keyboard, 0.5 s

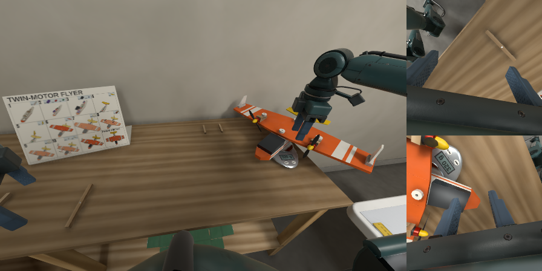R 320 279 377, 1 100 0, -27 0 -96, 44. L -381 284 149, 1 100 1, -61 0 79, 107. Base. Head -7 38. Camera 494, 0 62 79, 100 0 0

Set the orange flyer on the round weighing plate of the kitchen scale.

R> a15 f1 s54 q14
